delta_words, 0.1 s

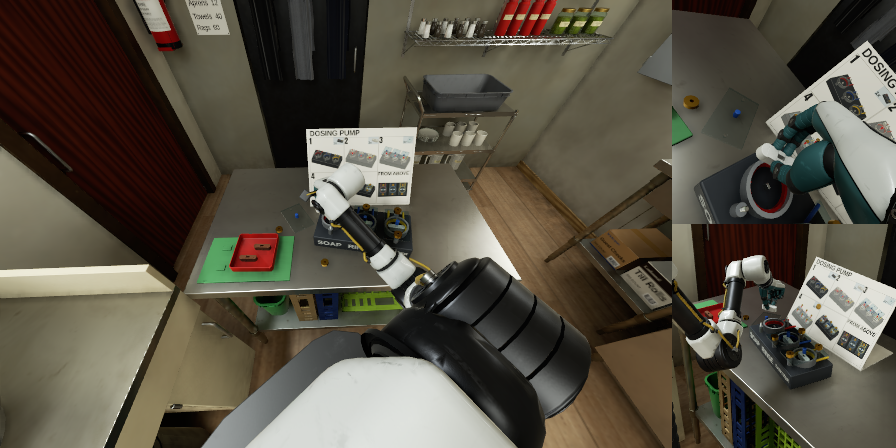R -44 536 531, -5 100 8, -44 -9 89, 11, tips 15 34 123, 23 60 125, 6 60 124, -10 43 56, -22 42 51. Base. Head -40 50. Camera 682, 0 77 64, 100 0 0

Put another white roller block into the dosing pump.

R right 21 down 9 away 2 cw 24 close 11t501517494i500492497m500492497r500499500l501500500 B500500500
